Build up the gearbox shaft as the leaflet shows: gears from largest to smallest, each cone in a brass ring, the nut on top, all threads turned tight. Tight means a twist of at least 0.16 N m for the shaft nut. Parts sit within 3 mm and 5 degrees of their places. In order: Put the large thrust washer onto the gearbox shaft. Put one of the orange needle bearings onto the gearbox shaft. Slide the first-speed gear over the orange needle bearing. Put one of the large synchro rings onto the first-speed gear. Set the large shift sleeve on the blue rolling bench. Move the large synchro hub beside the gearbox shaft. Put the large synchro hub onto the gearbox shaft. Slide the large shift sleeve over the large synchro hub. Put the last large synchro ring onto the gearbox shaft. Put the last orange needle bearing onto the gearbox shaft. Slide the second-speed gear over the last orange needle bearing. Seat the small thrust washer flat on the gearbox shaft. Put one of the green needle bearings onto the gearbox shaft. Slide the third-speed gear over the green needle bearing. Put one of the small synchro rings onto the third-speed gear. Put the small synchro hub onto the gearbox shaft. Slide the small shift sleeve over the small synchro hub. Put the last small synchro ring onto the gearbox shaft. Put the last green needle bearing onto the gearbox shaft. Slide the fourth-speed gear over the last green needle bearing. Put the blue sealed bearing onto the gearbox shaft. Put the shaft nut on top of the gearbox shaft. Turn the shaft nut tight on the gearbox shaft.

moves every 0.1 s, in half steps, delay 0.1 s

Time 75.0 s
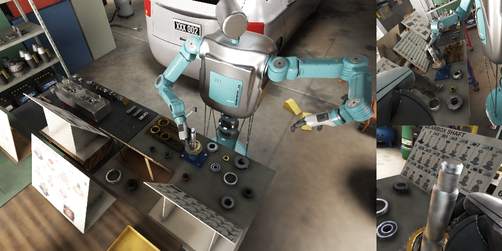C548 R493746438548587488475500403036t515512625i515580625m506545563e450715535 L620692414502596526600500493096t515509624i524399626m506397626e671646460

hold
R500504500
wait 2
Rt501524496i502476495
Rt500511499i501489499m500499505
Rt500497500i500504500m500498508
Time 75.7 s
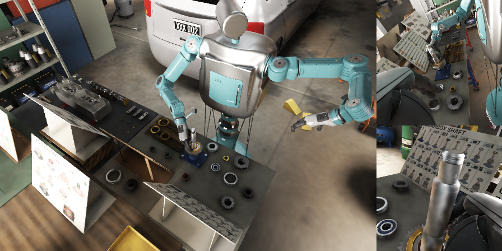C548 R493748438548587487475500403036t516511625i515580625m506545563e451715536 L620692414502596526600500493096t515509624i524399626m506397626e671646460

Rt500492500i500510500m500500506
Rt499491500i499512500m500500506
Rt499492499i500510499
Rt499495499i500502499m500500503
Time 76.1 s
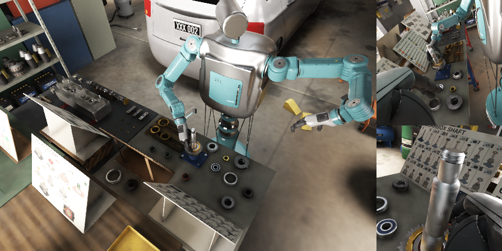C548 R493748438548587488475500403046t516506625i515589626m506544571e451715536 L620692414502596526600500493096t515509624i524399626m506397626e671646460

R500498500t500499500i500499500
Rt500501500
Rt500502500
Ri500499500
R492490503t500497500i500503500
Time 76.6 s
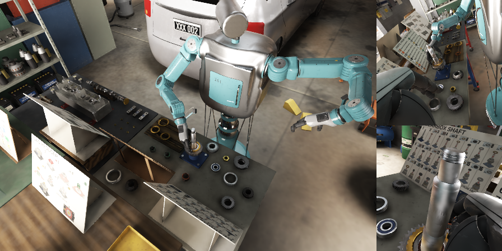C548 R493748438548587488475500403049t515503624i515590625m506544574e451715536 L620692414502596526600500493096t515509624i524399626m506397626e671646460

R479472506
R459454511i500503500
R438446518
R438430523500494500500
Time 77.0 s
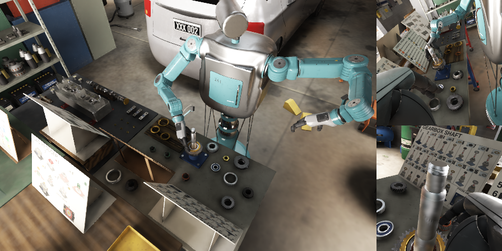C548 R489743439548587487475500403053t515500624i515593625m506544574e448713537 L620692414502596526600500493096t515509624i524399626m506397626e671646460

R456412521501484498500
R485398522501476498500
R510396525500472500500
R524396532500470500500
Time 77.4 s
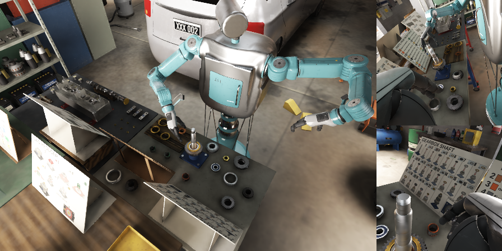C548 R480723444549587493486500401054t515500624i515594625m506544574e437700538 L620692414502596526600500493096t515509624i524399626m506397626e671646460

R532400540500470500500
R530414539501472498500
R526432533503478499500
R517456520503486499500
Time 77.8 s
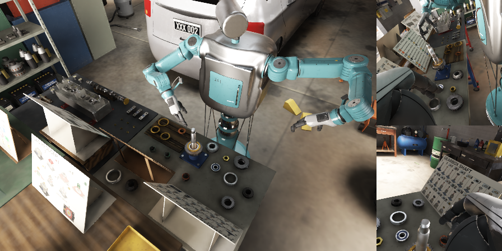C548 R485705452550587502504500400054t515500624i515594625m506544574e434694536 L620692414502596526600500493096t515509624i524399626m506397626e671646460

R509480509
R501496503500498500500
R500500500
hold
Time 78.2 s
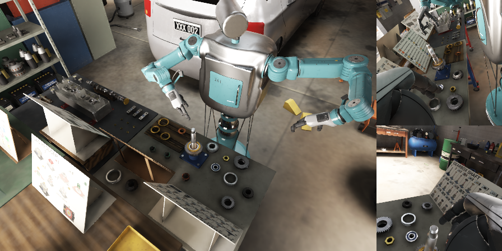C548 R488699455549587506511500401054t515500624i515594625m506544574e434692535 L620692414502596526600500493096t515509624i524399626m506397626e671646460

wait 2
L500500500498500499500
L500504496498496499500
L504508487497488496500
L507514477497480492500
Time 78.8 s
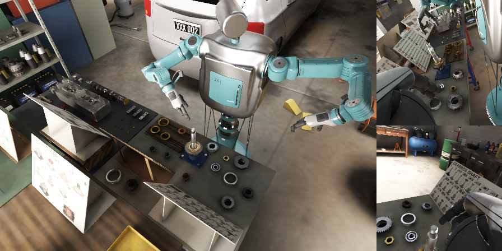C548 R488699455549587506511500401054t515500624i515594625m506544574e434692534 L620692413502597526600500494096t515509624i524399626m506397626e671646461

L510520467495472488500
L514526458492466485500
L521530448488460483500e496480503
L528530438486454482500e495474502
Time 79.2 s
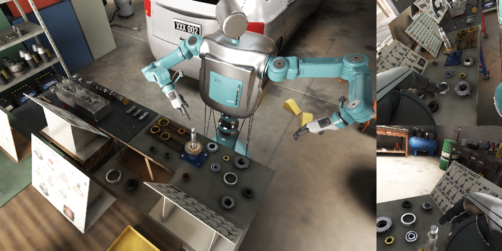C548 R488699455549587506511500401054t515500624i515594625m506544574e434692534 L622696407505597523599492513096t515509624i524399626m506397626e671645461

L537530429482448482500e495474502
L545528422476446481500e493474501
L553522415469446481500e491470500
L558514410466446483500e489468499
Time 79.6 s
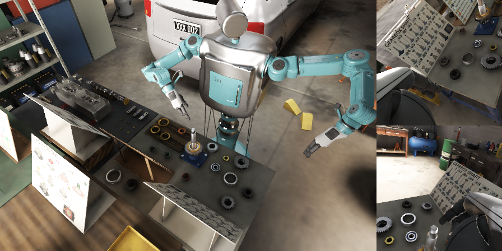C548 R488699455549587506511500401054t515500624i515594625m506544574e434692534 L630703392511598514586483548096t515509624i524399626m506397626e670640461

L559504407460450487500e487464496
L559492407454456489500e485462495
L554478408450462493500e482462491
L543466412447472499500e478462489
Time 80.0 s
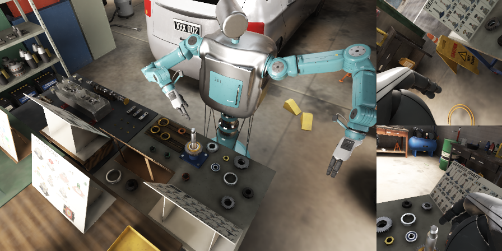C548 R488699455549587506511500401054t515500624i515594625m506544574e434692535 L644703370521597490559496581096t515509624i524399626m506397626e666632459

L532456417446484500500e476462486
L516448427449496504500e473464482
L500444437452508507500e470464479
L489446450458518508500e467466473
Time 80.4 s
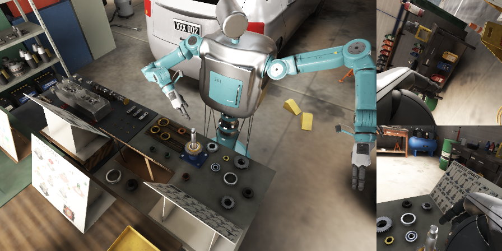C548 R488700454549587506511500401054t515500624i515594625m506544574e434692534 L650695355522590462550522583096t515509624i524399626m506397626e663626456

L482450464466530506500e465468472
L477458480476538504500e466476470
L472470498487544503500e466480470
L475486514499548497500e466482470
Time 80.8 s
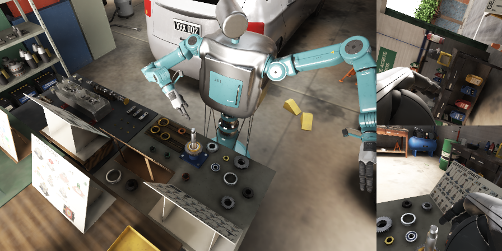C548 R488700455549587506511500401054t515500624i515594625m506544574e434692534 L646685346509578439563543564096t515509624i524399626m506397626e656620450

L481498531510550494500
L486508542522548491500
L494516553533544487500
L504520560538540485500
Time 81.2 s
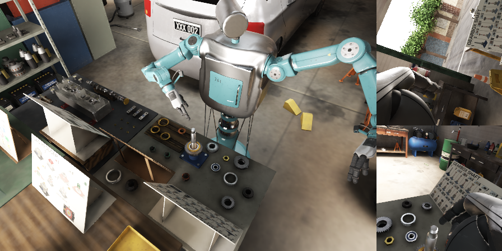C548 R488699455549587506511500401054t515500624i515594625m506544574e434692534 L641683351491582444583538541096t515509624i524399626m506397626e649616444

L511518563541534485500
L518516562542526483500
L520512559542520483500
L519506552538516485500e482502482
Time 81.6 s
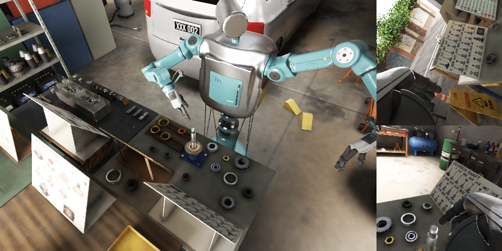C548 R488699455549587506511500401054t515500624i515594625m506544574e434692534 L643688365490595472595518527096t515509624i524399626m506397626e642615438

L519502543533512487500e488504488
L517500533525508490500
L511500523517506493500
L505500512509504495500
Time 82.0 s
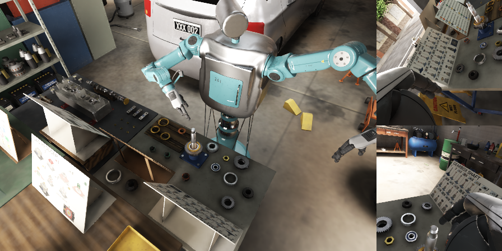C548 R488699455549587506511500401054t515500624i515594625m506544574e434692535 L647689376498600496598503521096t515509624i524399626m506397626e639616435

hold
hold
hold
B500500498
B502500491
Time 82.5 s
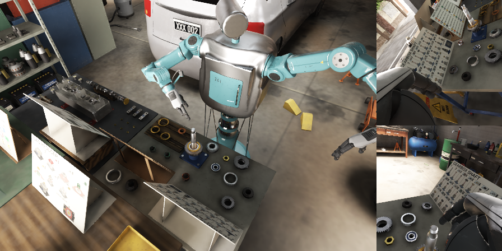C548 R488699455549587506511500401054t515500624i515594625m506544574e434692535 L648689378500600500598500519096t515509624i524399626m506397626e638616434

B503499483
B505498475
L497498501 B507497468
B508496460
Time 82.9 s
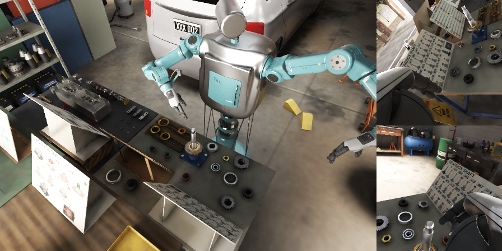C548 R482699458550587503505500400054t515500624i515594625m506544574e433692542 L637689372500600500599500513096t515509624i524399626m506397626e629616427

B509495453
B511495447
B512494441
B513494436
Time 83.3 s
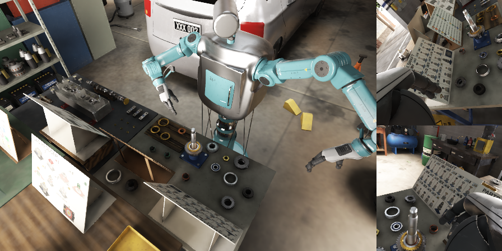C548 R468699468549587495490500401054t515500624i515594625m506544574e432692560 L609689359500600500600500498096t515509624i524399626m506397626e608616415

B513493431
B514493427
B515492423
B516492421
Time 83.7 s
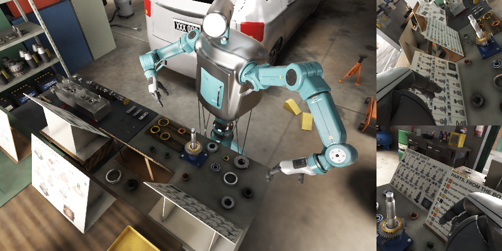C548 R454699482548587486472500404054t515500624i515594625m506544574e435692577 L572689350500600500598500480096t515509624i524399626m506397626e585616406

B516492419
B516492418
B516492417
B516492418
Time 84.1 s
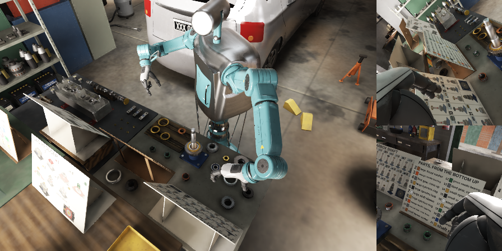C548 R437699509542587474446500416054t515500624i515594625m506544574e447692608 L515689349500600500589500454096t515509624i524399626m506397626e537616399

B516491419
B515492421
B514492424
B514493428
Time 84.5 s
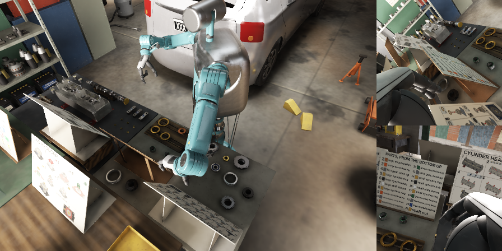C548 R430700533535587465429500429054t515500624i515594625m506544574e458692625 L471689360500600500577500436096t515509624i524399626m506397626e509616403

B514493432
B513494436
B511495442
B510495448
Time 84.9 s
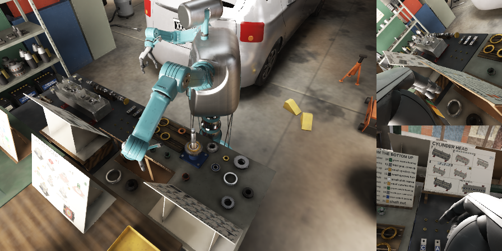C548 R428700556527587459416500445054t515500624i515594625m506544574e475692641 L432689379500600500562500421096t515509624i524399626m506397626e478616413

B509496455
B508496462
B506497469
B504498477
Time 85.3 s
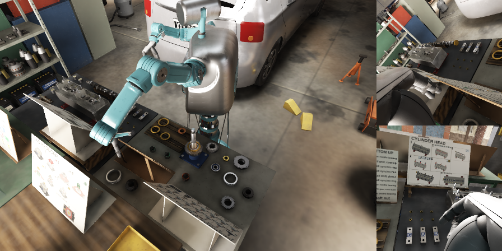C548 R429700572521587455409500458054t515500624i515594625m506544574e488692649 L409689396500600500550500413096t515509624i524399626m506397626e459616423

B503499485
B502500493
B503502491
B507507478
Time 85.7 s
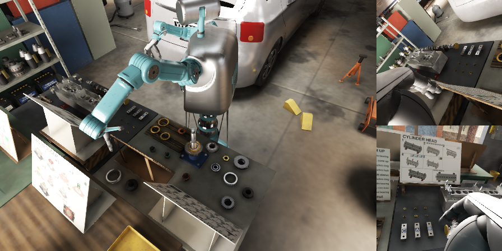C548 R431699578519587454407500462054t515500624i515594625m506544574e493692652 L401689403500600500545500411096t515509624i524399626m506397626e452616428

B512511463
B514513458
B511511465
B505506482
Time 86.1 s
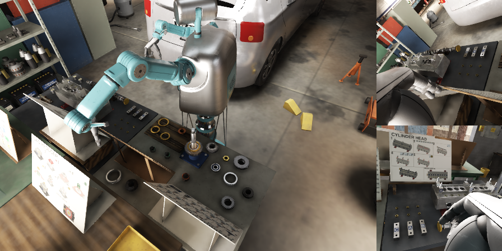C548 R430700583515587453404500471054t515500624i515594625m506544574e499692651 L384689412500600500537500407096t515509624i524399626m506397626e438616432

hold
hold
hold
hold
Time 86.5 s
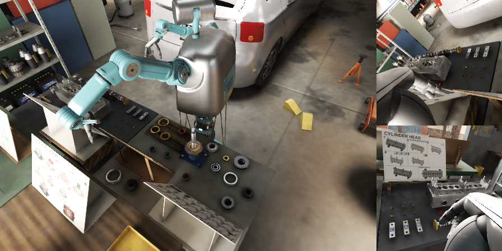C548 R430699585513587452403500474054t515500624i515594625m506544574e501692651 L379688415500600500534500406096t515509624i524399626m506397626e433616433

hold
hold
L509520487500488500500
L516544472500476500500
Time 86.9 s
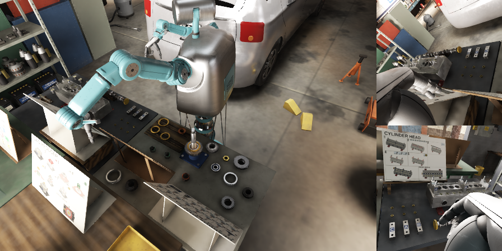C548 R430699585513587452403500474054t515500624i515594625m506544574e501692651 L379689415500600500534500406096t515509624i524399626m506397626e433616433

L520560463500470500500
L519568465500470500500
L517580475500480500500
L513588482
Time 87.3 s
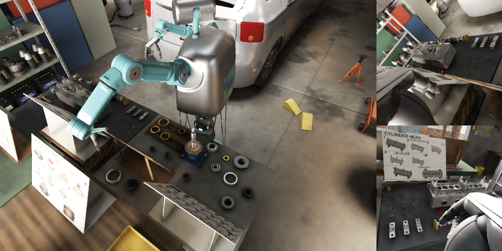C548 R430699585513587452403500474054t515500624i515594625m506544574e501692651 L383700409500600500551500414096t515509624i524399626m506397626e435618429

L508594488
L504594491498500499500e485556477
L504594493e486560478
L504592495e492562476
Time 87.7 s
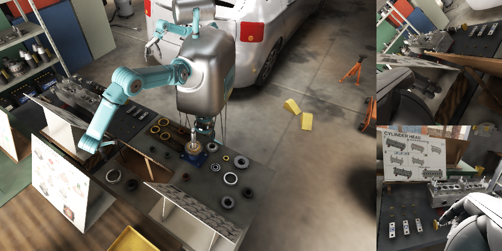C548 R430700585513587452403500474054t515500624i515594625m506544574e501692651 L385721406500600500554500416096t515509624i524399626m506397626e433632422

L504582495
L504566495
L501538498
hold
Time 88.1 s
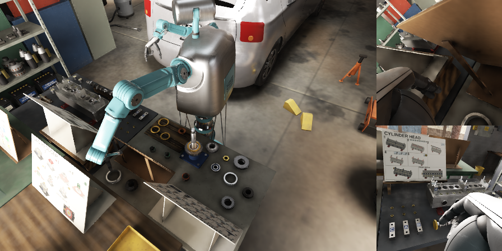C548 R430699585513587452403500474054t515500624i515594625m506544574e501692651 L386736405500600500554500416096t515509624i524399626m506397626e433641418

hold
hold
hold
hold
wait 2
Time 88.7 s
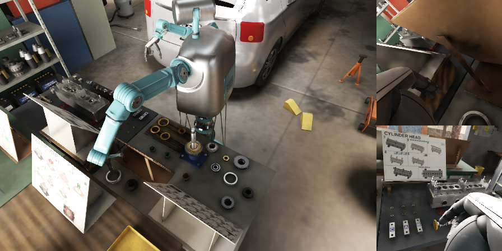C548 R430700585513587452403500474054t515500624i515594625m506544574e501692651 L385737405500600500554500416096t515509624i524399626m506397626e433642418

R500504500 L500504500
R500518500e498520499 L500516500e507516495
R499534502e496540500 L500532500e509532491
R497548501e495552502 L500548500e508546493
R497554501e496554503 L500554500e504552493
